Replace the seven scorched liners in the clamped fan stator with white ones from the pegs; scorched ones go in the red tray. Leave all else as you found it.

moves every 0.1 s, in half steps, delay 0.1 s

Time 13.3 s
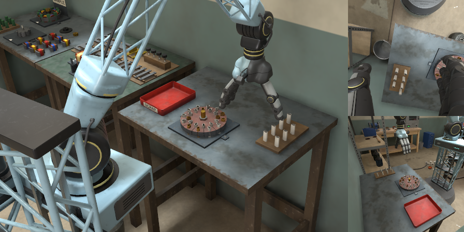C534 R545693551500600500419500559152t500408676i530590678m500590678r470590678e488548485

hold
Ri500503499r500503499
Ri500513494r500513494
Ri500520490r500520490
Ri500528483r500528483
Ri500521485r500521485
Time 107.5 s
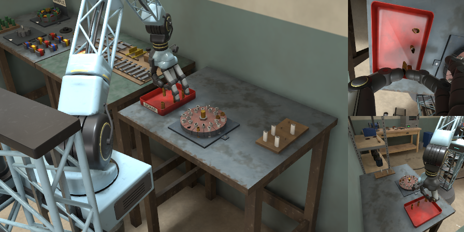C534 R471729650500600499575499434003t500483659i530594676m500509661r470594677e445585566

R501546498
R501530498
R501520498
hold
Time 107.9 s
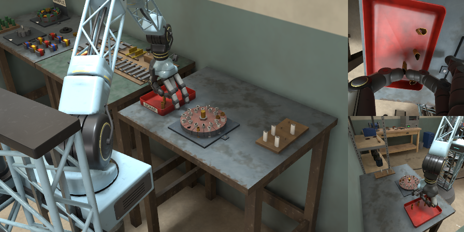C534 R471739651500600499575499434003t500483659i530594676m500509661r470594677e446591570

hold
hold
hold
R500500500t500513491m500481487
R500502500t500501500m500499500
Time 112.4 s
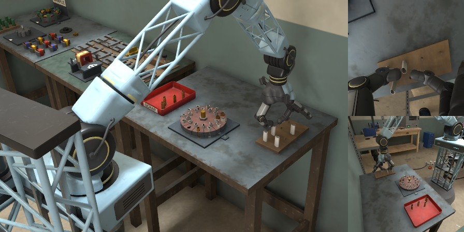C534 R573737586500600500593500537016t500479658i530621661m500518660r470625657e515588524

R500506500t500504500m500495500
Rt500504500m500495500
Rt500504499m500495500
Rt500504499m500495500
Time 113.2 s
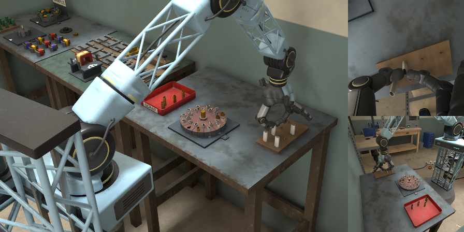C534 R573738586500600500593500537004t500484659i530620661m500511661r470624657e515589525

R500468500t500508494i500494505m500487491r500493506
R498454499t500509495i500493505m500486492r500492506
R483446501498508499500i500495503r500492506
R464448502498520499500t500510495i500496503r500492506
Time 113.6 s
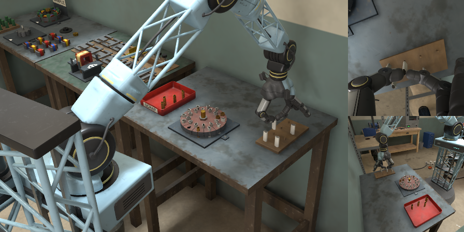C534 R572731586500600500593500537004t500483658i530612668m500510660r470615665e513585523

R431462509496538499500i500494504r500492505e443454516
R400482512492554498500i500494504r500492505e428458537
R379496514490564499500i500498501
R370500516489570501500i500499500r500494503
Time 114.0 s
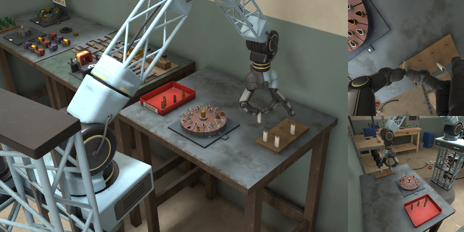C534 R556724588501600496600499505003t500484659i530605672m500510661r470605671e502576527

R369502513489574501500i500499501
R369502513489574503500i500496502r500496502
R366500515490572505500i500497502r500495502
R369500513490572505500i500500499
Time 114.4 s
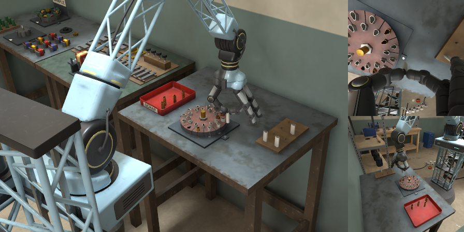C534 R527724591496599490588499452003t500484659i530603673m500510661r470600674e483570537

R375500513491570508500i500499500r500496502
R384502512493564508500
R412504507494550507500i500495502r500498501
R440508505496532505500
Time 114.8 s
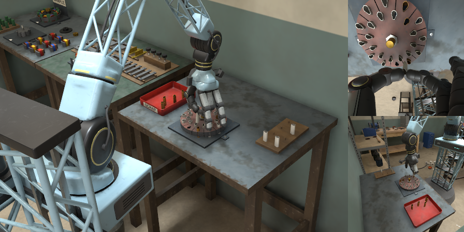C534 R501725593486598489554498416003t500484659i530602673m500510661r470596676e469566543

R471520506499516504500i500495502e503508505
R491528502i500496502
R500524500
R500514500
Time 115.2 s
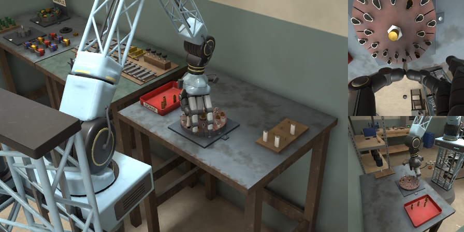C534 R496729594483598489544498410003t500484659i530596676m500510661r470594677e467568545

R500508500
hold
hold
hold
R498502501498500499500
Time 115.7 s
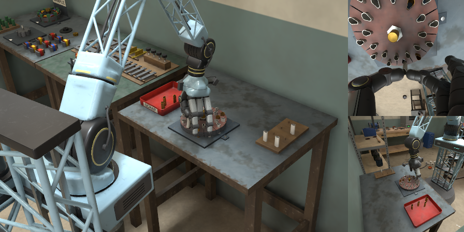C534 R496730594483598489545498411003t500484659i530595676m500510661r470594677e468569546

R498504501
R497506503498500499500
R501504502
R503502503
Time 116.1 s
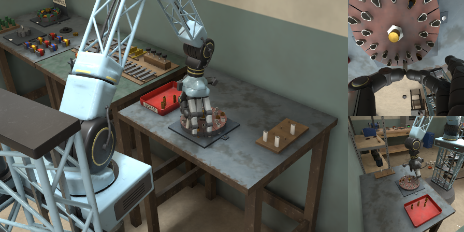C534 R495731595483598488545497411003t500484659i530595676m500510661r470594677e467570547

R505500504
R506500502501500498500
R504500499503500497500
R498500499506500493500
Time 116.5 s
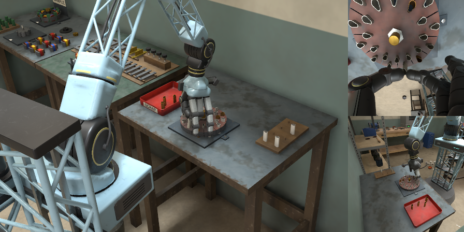C534 R496732595484598488545497411003t500484659i530595676m500510661r470594677e467570547

R494500500509500490500
R495500496509500490500
R498500493509500490500
R495502494510500488500
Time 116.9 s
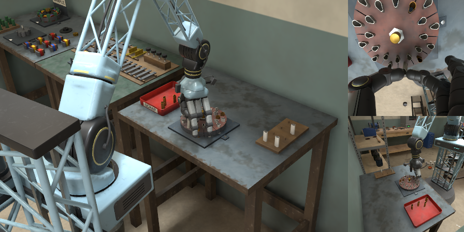C534 R496732595490599494545499411003t500484659i530595676m500510661r470594677e465568545

R492502498510500488500
R492504498509500490500
R497508495506500493500
R499508496503500497500
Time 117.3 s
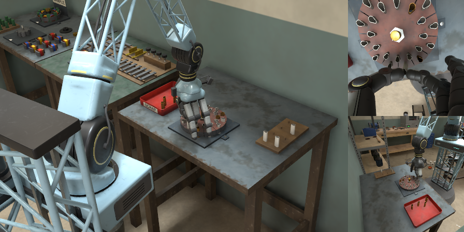C534 R495732595498600501545502411003t500484659i530595676m500510660r470594677e461565544

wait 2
R500504500t500507496m500489494
R500502500t500502498m500496498
R500494500t500499500m500501500
R500486500500496500500
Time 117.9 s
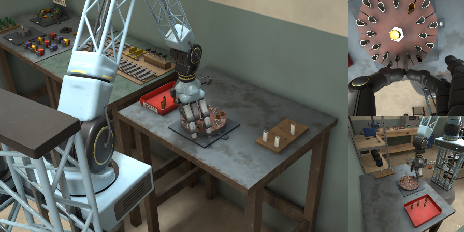C534 R495732594499600502545503411003t500484659i530595676m500510660r470594677e460564543

R502484501498480499500t500499500
R502490499497466497500t500497500i500512494m500505500r500513493
R504498501497464497500t500496500i500517491m500506500r500517491
R502500501499470498500t500498500i500517490r500517490
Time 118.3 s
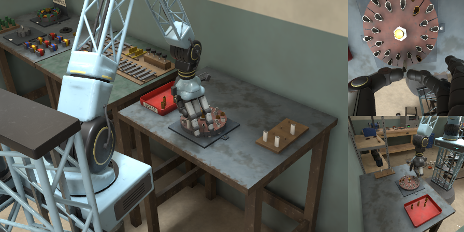C534 R495730594500600501556501417006t500482659i530597675m500512660r470597675e460563542

R500500500500482500500t500499499i500515489r500516489
Ri500513490r500514489
Ri500511492
Rr500506495
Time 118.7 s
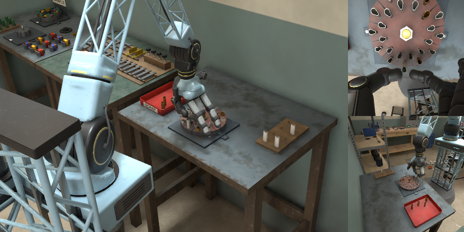C534 R495730594500600500568500427013t500480658i530618663m500517661r470618662e461563541

Rt500502500i500503497m500498499
R501502498t500505500m500494499
R501504498m500495500
R501504498t500504500i500503497m500495500
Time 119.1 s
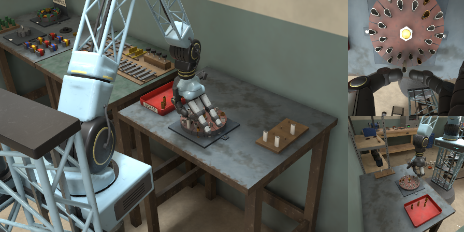C534 R495730594500600500568500426010t500482658i530622660m500515660r470624657e461563541

R500506500t500504500m500495500
R500510500m500495500
R500514500t500504500m500496500
R501518498t500504500
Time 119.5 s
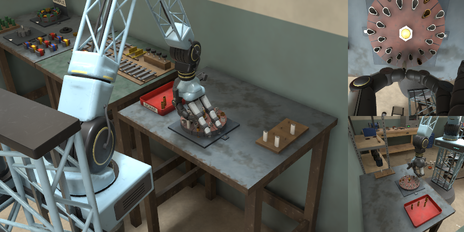C534 R495731594500600500568500426000t500487658i530621660m500509660r470624657e462564542

R501524498m500499500
R501530498t500498501m500498499
R501538498t500499501i500502498m500494496r500498502
R501540498t500500501i500499501m500490495r500493506
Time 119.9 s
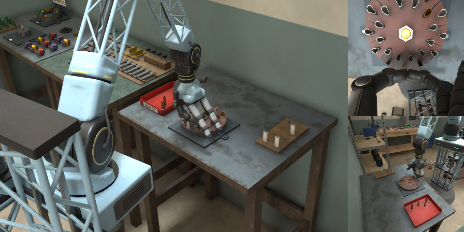C534 R495734594500600501568501426000t500490655i530621660m500512661r470624657e463565544

R500544500i500495504m500488495r500493506
R498548499i500493506r500492506
R499554498i500492506r500492506
R499556496i500493505r500492506
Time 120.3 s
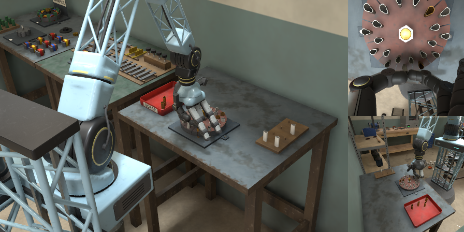C534 R495736594500600501568501427000t500491648i530616664m500513660r470617663e464567545

R502550494r500492505
R502540492i500499501m500488496r500492505
Rr500492505
Rr500492505
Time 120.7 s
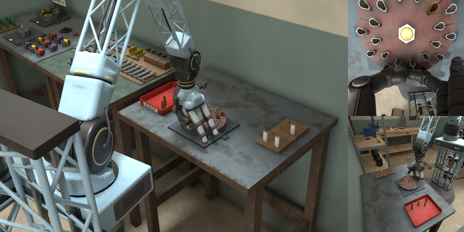C534 R495739594501600501568500426000t500489650i530607671m500511660r470607670e464569547

hold
R500532494t500501505
R500524494t500499506i500504497m500493497r500505497
R500514494t500494507i500508494m500501499r500514491
